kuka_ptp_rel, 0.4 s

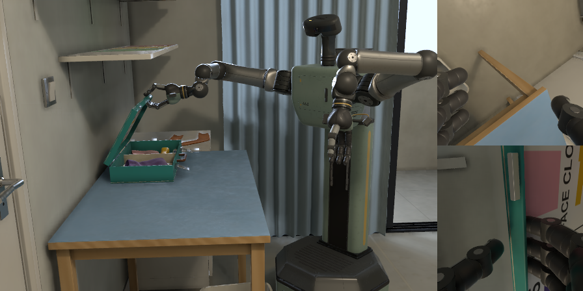R joints 110 59 -103 104 -69 -71 -23, 703 -476 1079, 78 -62 -12, -10 7 -99, 17, tips 0 -15 144, 23 19 147, 0 19 146, -23 19 146. L joints 135 61 -124 99 -78 -1 -35, 601 456 971, 41 18 -90, 84 32 44, 81, tips 0 50 145, 23 -49 147, 0 -49 146, -23 -49 147. Torso joints 588. Base. Camera 1735 1293 1352, -61 -76 -24, -77 63 -3

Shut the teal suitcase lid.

R: PTP_REL {A1 3.29, A2 -3.26, A3 -3.97, A4 1.86, A5 -12.72, A6 3.71, A7 15.42}
R: GRIP(42.8)
R: SET_thumb({thumb_x 0.0, thumb_y -12.5, thumb_z 0.0})
R: SET_index({index_x 0.0, index_y 15.4, index_z -0.2})
R: SET_middle({middle_x 0.0, middle_y 15.1, middle_z -0.5})
R: SET_ring({ring_x 0.0, ring_y 15.0, ring_z -0.5})
L: PTP_REL {A1 -0.06, A2 -0.03, A3 -0.01, A4 -0.06, A5 0.05, A6 0.00, A7 -0.02}
L: GRIP(82.4)
